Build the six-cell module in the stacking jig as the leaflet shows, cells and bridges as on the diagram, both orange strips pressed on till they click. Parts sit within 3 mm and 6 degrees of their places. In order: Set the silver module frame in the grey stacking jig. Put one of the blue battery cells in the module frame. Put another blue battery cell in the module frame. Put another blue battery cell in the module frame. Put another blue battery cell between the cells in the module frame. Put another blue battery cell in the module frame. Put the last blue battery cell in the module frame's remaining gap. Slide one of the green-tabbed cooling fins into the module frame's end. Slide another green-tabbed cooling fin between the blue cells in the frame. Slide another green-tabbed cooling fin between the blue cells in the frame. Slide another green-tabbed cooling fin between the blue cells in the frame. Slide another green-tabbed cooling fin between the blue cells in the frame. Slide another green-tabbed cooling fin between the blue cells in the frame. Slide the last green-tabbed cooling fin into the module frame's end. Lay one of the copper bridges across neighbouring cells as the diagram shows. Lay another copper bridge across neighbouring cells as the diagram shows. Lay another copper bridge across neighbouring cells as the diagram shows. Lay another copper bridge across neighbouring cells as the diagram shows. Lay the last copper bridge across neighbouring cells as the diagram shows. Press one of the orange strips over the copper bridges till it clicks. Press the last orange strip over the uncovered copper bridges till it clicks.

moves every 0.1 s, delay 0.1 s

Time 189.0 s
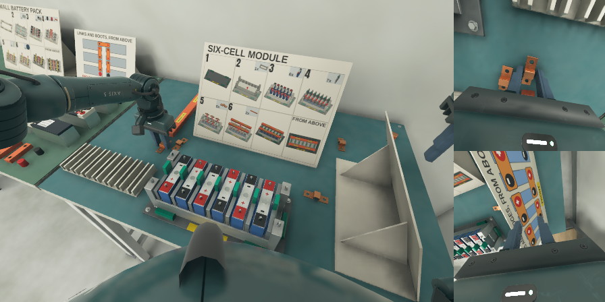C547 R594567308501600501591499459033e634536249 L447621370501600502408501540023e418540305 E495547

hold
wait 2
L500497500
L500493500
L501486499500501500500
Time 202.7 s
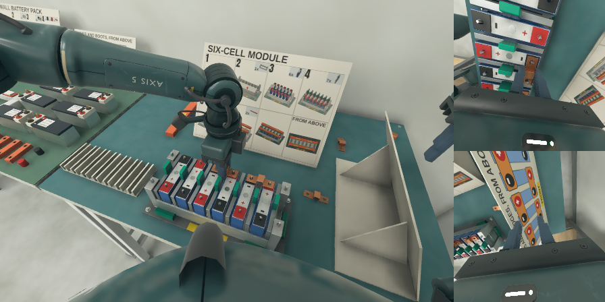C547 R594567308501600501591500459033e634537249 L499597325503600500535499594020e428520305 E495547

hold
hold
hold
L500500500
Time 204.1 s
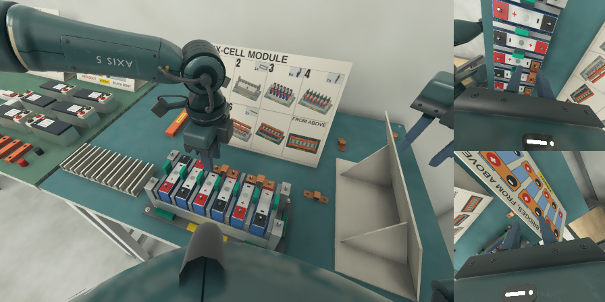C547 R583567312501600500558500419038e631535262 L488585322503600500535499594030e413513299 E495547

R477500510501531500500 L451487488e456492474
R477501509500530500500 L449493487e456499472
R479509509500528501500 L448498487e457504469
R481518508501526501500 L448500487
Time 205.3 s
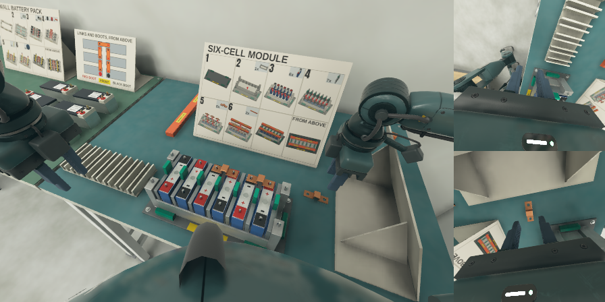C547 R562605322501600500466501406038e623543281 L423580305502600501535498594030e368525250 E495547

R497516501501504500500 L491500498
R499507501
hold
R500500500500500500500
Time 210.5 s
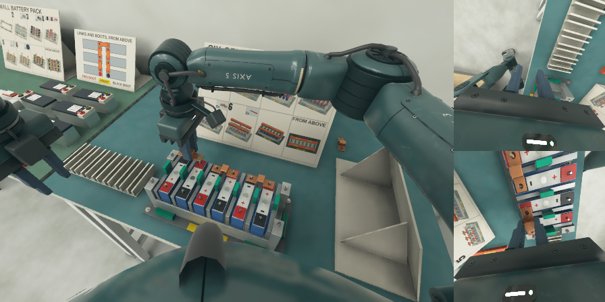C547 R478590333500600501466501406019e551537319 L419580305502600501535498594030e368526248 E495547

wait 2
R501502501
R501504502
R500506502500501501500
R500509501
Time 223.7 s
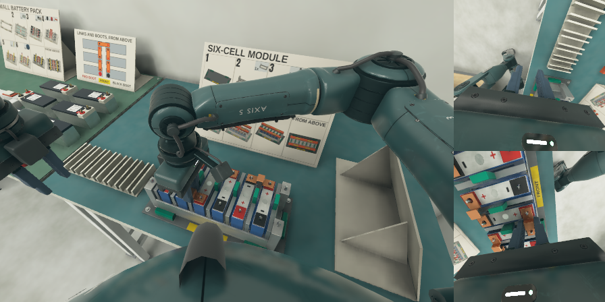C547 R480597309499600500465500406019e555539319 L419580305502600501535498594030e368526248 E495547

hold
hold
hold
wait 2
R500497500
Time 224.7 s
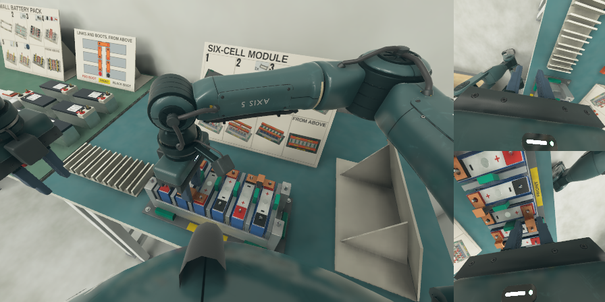C547 R482591310499600500463500407035e557536319 L419580305502600501535498594030e368526248 E495547

R527472511501510502500
R535471515501512503500
R539470517502513503500
R540470518502514503500
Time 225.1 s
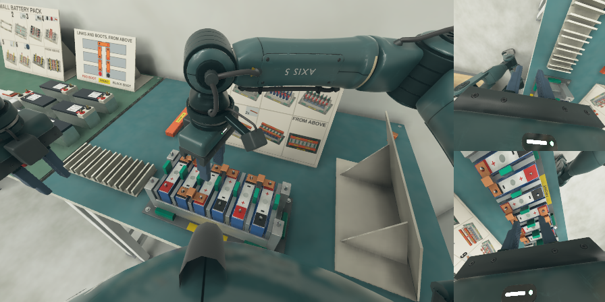C547 R496578316495600503447500415037e574530317 L419580305502600501535498594030e368526248 E495547

R540470518502514503500
R540470518502514502500
R541472519503515502500
R542477519503515502500
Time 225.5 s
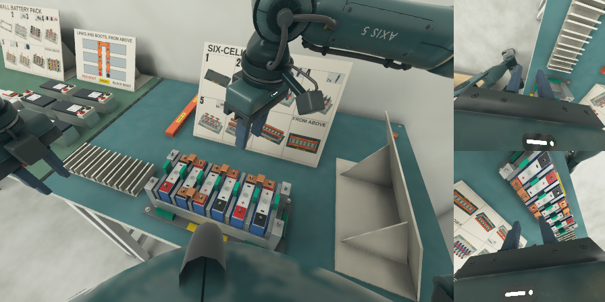C547 R515565324491599508430500429037e592526309 L419580305502600501535498594030e368526248 E495547

R545483520503515502500
R547490522504516502500
R548496522504517502500
R549499522504517502500
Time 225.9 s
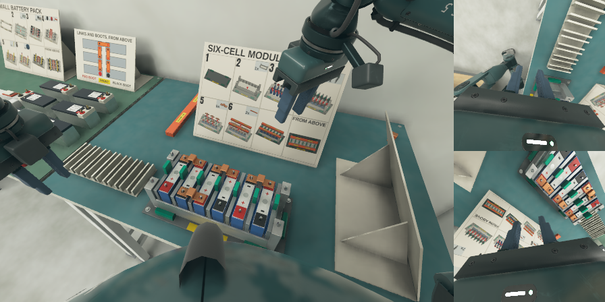C547 R535559334490598516414500448037e607527299 L419580305502600501535498594030e368526248 E495547

R550499523504517501500
R550499523504517501500e524503474
R550500522505517501500
R550499522505517501500
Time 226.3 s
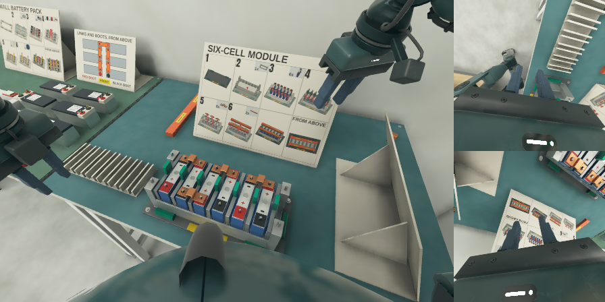C547 R555560343493597523405500469037e616529290 L419580305502600501535498594030e368526248 E495547

R550499522505517500500
R550499522505517500500
R550500522505518500500
R551500522505518499500
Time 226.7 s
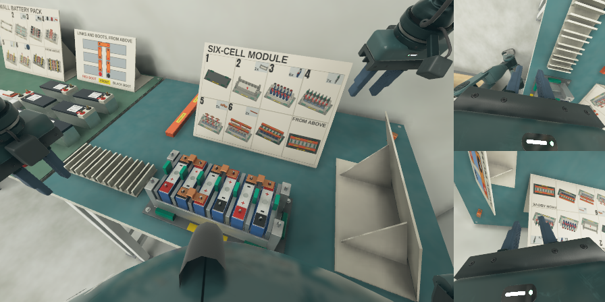C547 R581559353500595532400500499037e623532280 L419580305502600501535498594030e368526248 E495547

R551500522505517499500
R549503521505516499500
R546509520504516499500
R542520518504515499500
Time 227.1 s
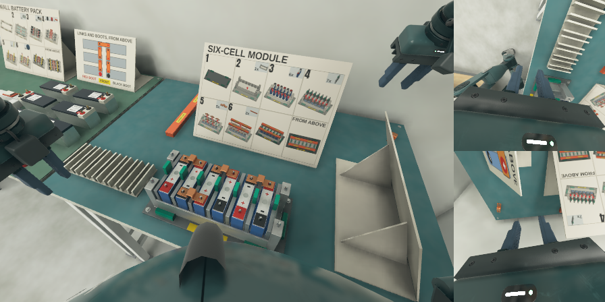C547 R600560362509593537402500522037e625533277 L419580305502600501535498594030e368526248 E495547

R538530516504513498500e502504496
R536536515503512498500
R534538515503511499500
R533541514503511499500
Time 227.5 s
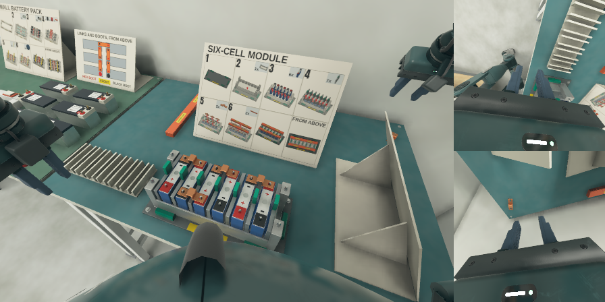C547 R619576370519590538410501543037e626536276 L419580305502600501535498594030e368526248 E495547

R532541514503511498500
R533541514503511498500
R533541514503511498500
R532541514503511498500
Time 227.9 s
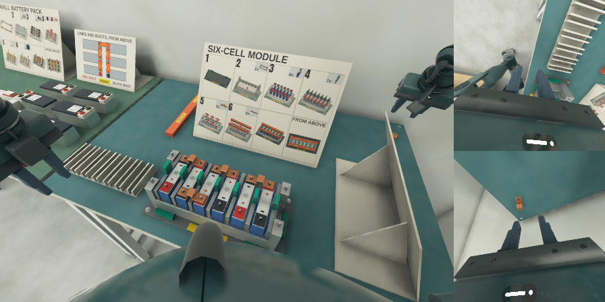C547 R635594376528588538419501558037e623541280 L419580305502600501535498594030e368526248 E495547

R530539514503510498500
R525531511502508498500
R518523508502506498500
R509513505502504499500 L500500500
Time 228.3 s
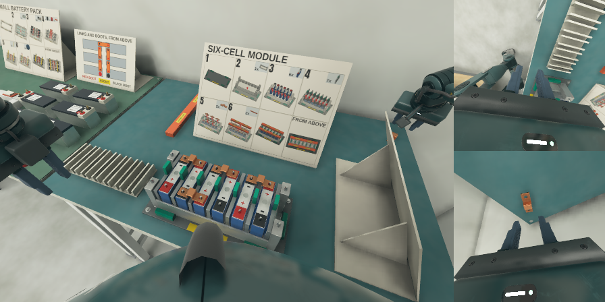C547 R646608380535586536427501568037e618547287 L419580305502600501535498594030e368526248 E495547

R502505503
R500501502
hold
hold
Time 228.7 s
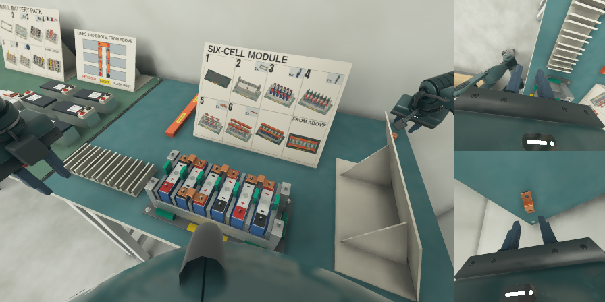C547 R647609381536586536428501569037e618548288 L419580305502600501535498594030e368526248 E495547

R499500500
hold
R499502500
R499506501
R498511501499500500500
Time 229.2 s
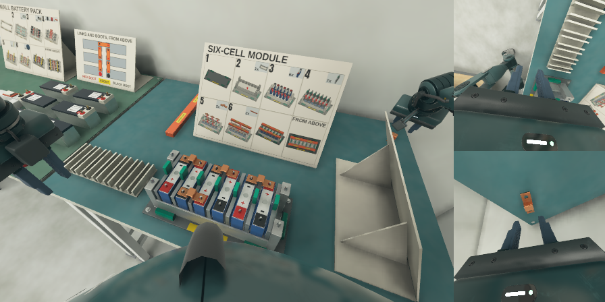C547 R647610381536586537428501569037e618548288 L419580305502600501535498594030e368526248 E495547

R498515501
R499517501
R499517500
R500514500
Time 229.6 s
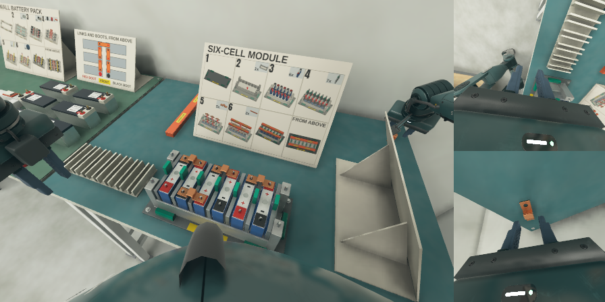C547 R646617381536586536428501569037e615551290 L419580305502600501535498594030e368526248 E495547

R500509500
R499504500
hold
R500500500
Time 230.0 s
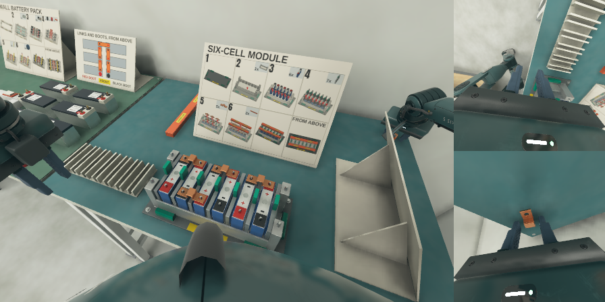C547 R646620381536586536428501569037e615552291 L419580305502600501535498594030e368526248 E495547

R500500500500500500462
R500501500
hold
hold
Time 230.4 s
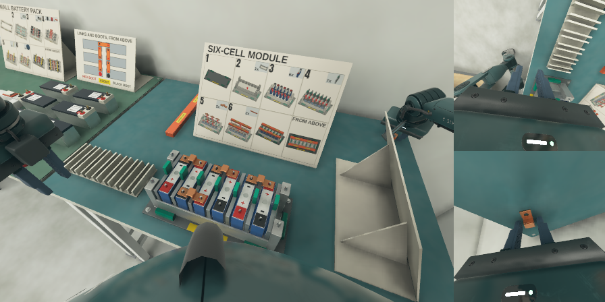C547 R646620381536586536428501569022e614552291 L419580305502600501535498594030e368526248 E495547

hold
hold
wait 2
R500497500
R500492500
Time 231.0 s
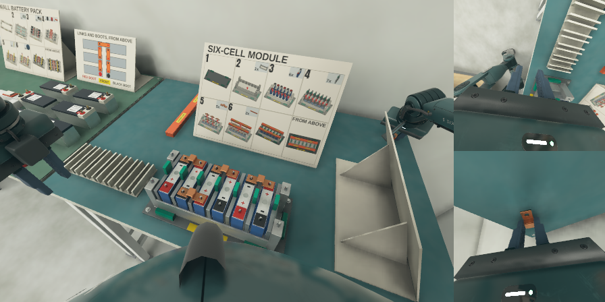C547 R646620381536586536428501569019e615552291 L419580305502600501535498594030e368526248 E495547

R498484499500498500500
R494476498500494500500
R488468495500488500500e516482483
R480463492500481501500
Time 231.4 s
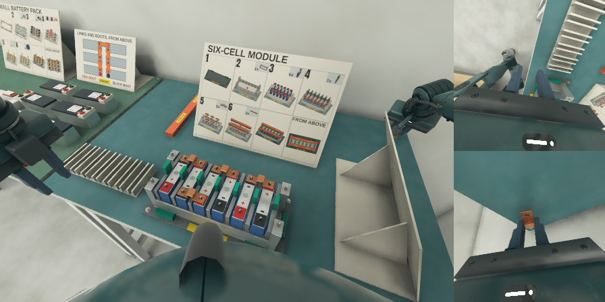C547 R643610380532586539421501562019e619547286 L419580305502600501535498594030e368526248 E495547

R473460488500476501500
R469458487500472500500
R467457486499470500500
R466456486499469501500
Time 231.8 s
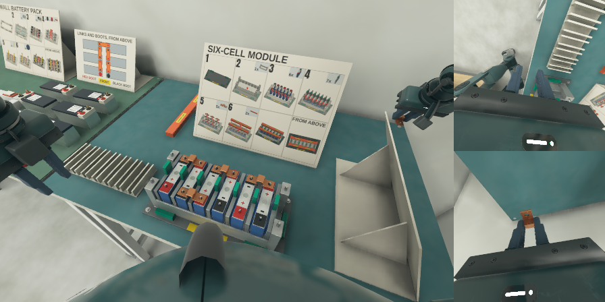C547 R630591375514586549403502525019e627541274 L419580305502600501535498594030e368526248 E495547

R466456486500469501500
R466456485500470500500
R466457484500470500500
R467458484500469501500
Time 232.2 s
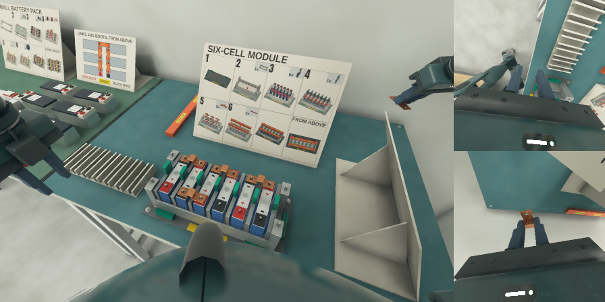C547 R615572368492586550402502480019e630537267 L419580305502600501535498594030e368526248 E495547

R466464484499469501500
R466472483499469500500
R465483483500469500500
R465492482500468501500
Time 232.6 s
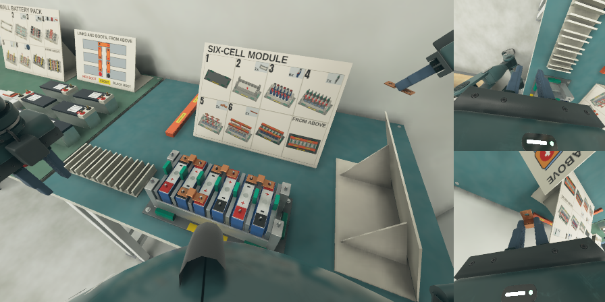C547 R603560361472587542418502442019e629536268 L419580305502600501535498594030e368526248 E495547

R466498481500468501500
R467500481500469500500
R467500481500469500500e495497510
R467500481499469500500e495497511
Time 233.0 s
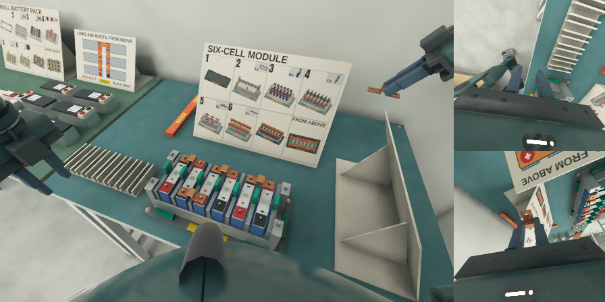C547 R586559351455587521461502408019e628535271 L419580305502600501535498594030e368526248 E495547

R468499481499469500500e493499516
R468500480500469500500e492499517
R469500480500469501500e492500516
R469500480500469501500e490498518
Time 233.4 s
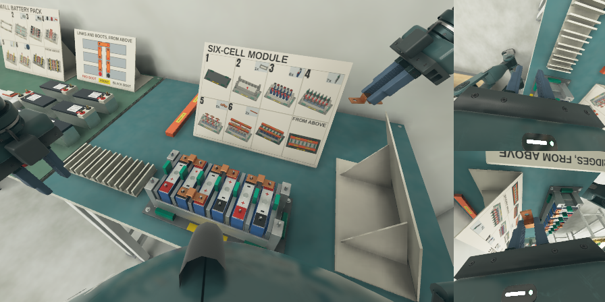C547 R571559343450587498508502400019e625535278 L419580305502600501535498594030e368526248 E495547

R470500480499469500500e488500521
R471500480500469500500e487500521
R471501481500468500500e485500522
R471500481500469500500e482498524
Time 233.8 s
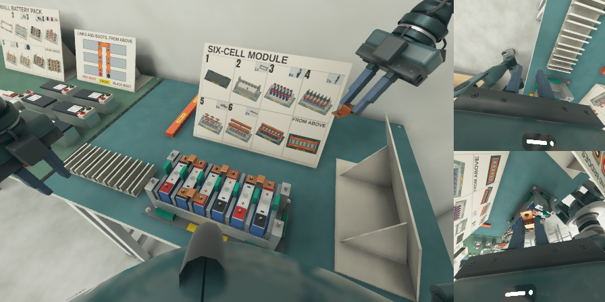C547 R560560335456587477548502412019e621535285 L419580305502600501535498594030e368526248 E495547

R471500481499469500500
R472499481500469500500
R472499481500469500500e477493523
R472500482500469500500e477483520
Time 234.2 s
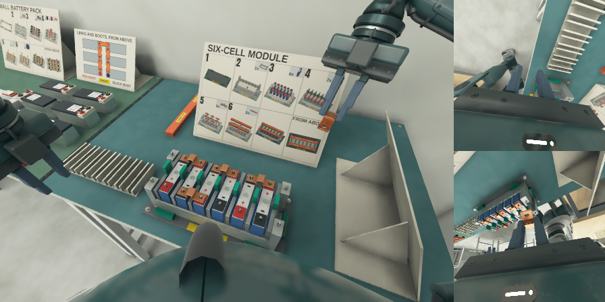C547 R545559325475587457587501451019e609533298 L419580305502600501535498594030e368526248 E495547

R473501482500469500500e475479519
R473503483500469500500e473475517
R473509483500469500500e470475516
R473514484500469500500e468482516
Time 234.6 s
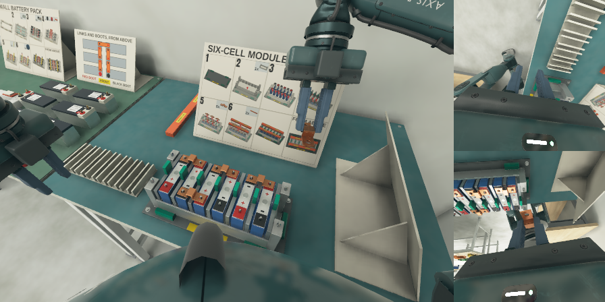C547 R533561318498587450600501497019e597523306 L419580305501600501535499594030e368526248 E495547

R473520484500470500500e465490517
R474524485500470500500e464494516
R473525485500469501500e460499516
R473525486500469501500e457496513
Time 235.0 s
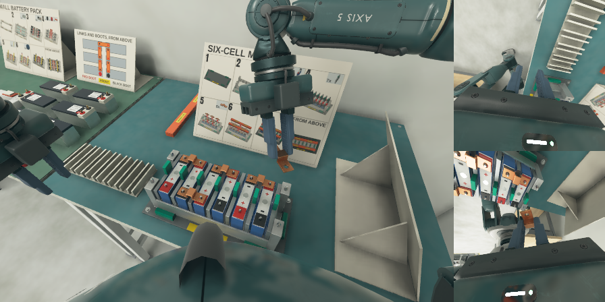C547 R521571311521587455590501544019e580520313 L419580305501600501535498594030e368526248 E495547

R473525486500469500500e456498511
R472525486501469500500e455505510
R472525486500469501500e455511508
R473524487500471501500e456510504
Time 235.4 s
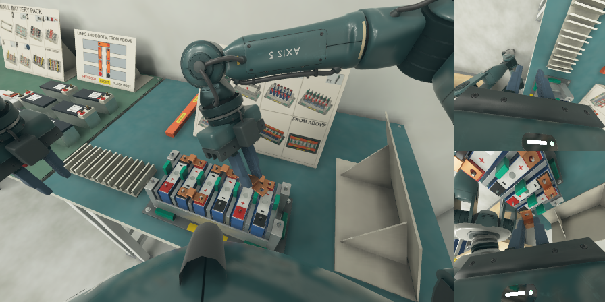C547 R509582305540587470559501581019e560522317 L419580305502600501535498594030e368526248 E495547

R477519490500476501500e465510502
R484514493500483500500e474507500
R491508496500490500500e484503499
R496503499e495503500
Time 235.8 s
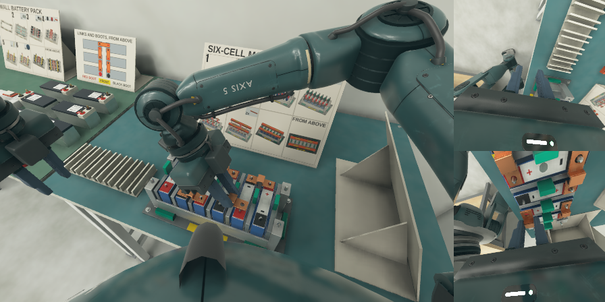C547 R501589301547586482535501593019e549524317 L419580305502600501535498594030e368526248 E495547

Re499500500
R501500500500500500500
hold
R500500500
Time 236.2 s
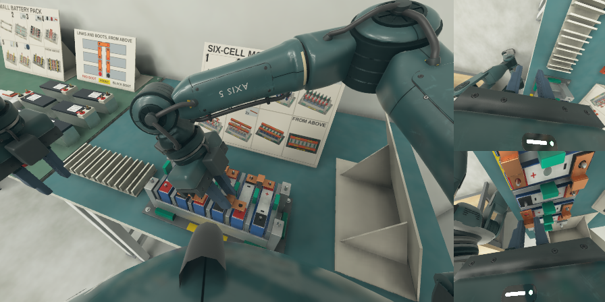C547 R501589301547587482534501594019e548524317 L419580305502600501535498594030e368526248 E495547

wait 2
R500502500
R500504500
R499507500501500501500
R499509501
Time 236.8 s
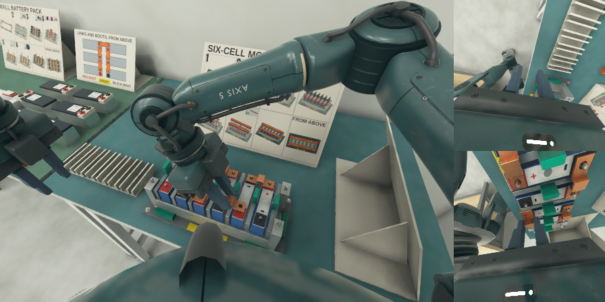C547 R501590301547587483534501594019e547525317 L419580305502600501535498594030e368526248 E495547

R500510500
R500510500
R500509500
R500506500
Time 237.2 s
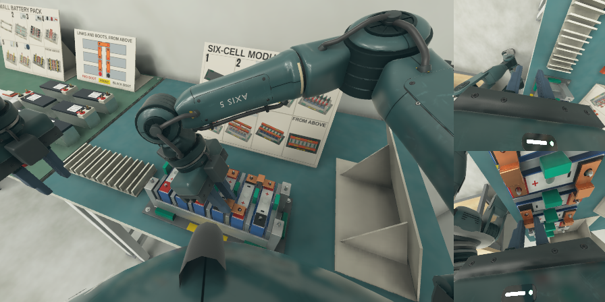C547 R501595301546587483534500594019e547528318 L419580305502600501535498594030e368526248 E495547

R500503500
hold
hold
R500502500500500500510
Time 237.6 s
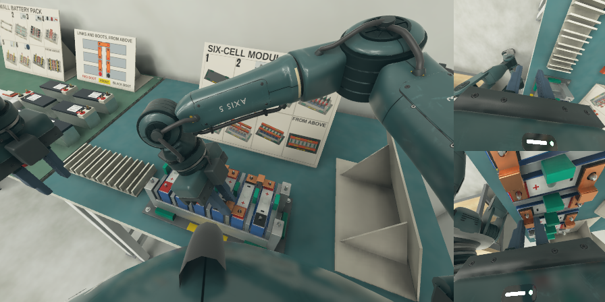C547 R501596301546587483534500594019e547528318 L419580305502600501535498594030e368526248 E495547

hold
hold
hold
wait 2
R500496500
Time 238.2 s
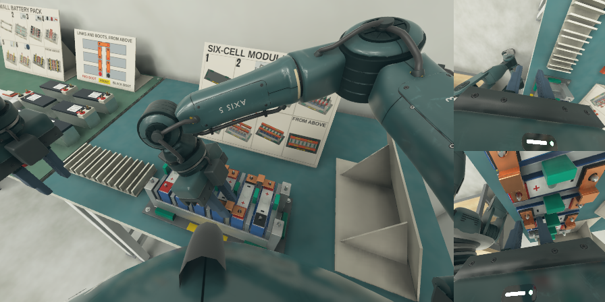C547 R501596301546587483534500594029e547529318 L419580305502600501535498594030e368526248 E495547

R500492500500501501500
R500486500500503501500
R501480500501506501500
R501476501502513503500
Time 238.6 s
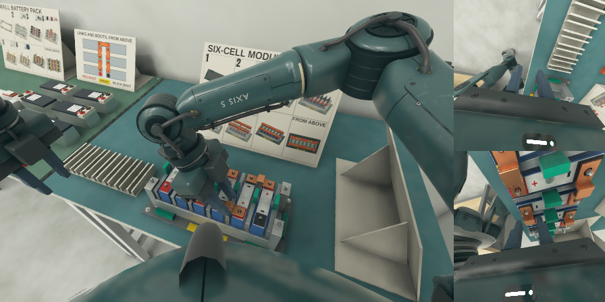C547 R501591301545588482537500593029e549525318 L419580305502600501535498594030e368526248 E495547

R501475501503520506500
R502478502504525507500
R502482502505529507500e530486496
R502489503506530506500
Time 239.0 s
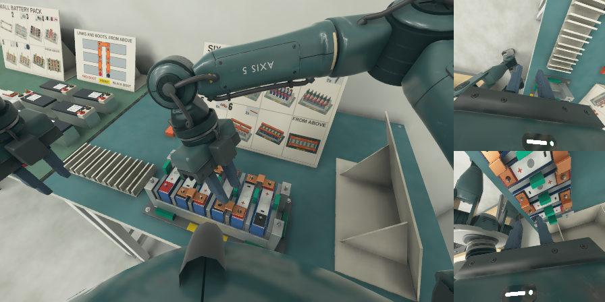C547 R501582302532592476560500580029e557521317 L419580305502600501535498594030e368526248 E495547

R502495503507530506500
R502499504508530505500
R502500505509529504500
R503501505509529503500e519489492
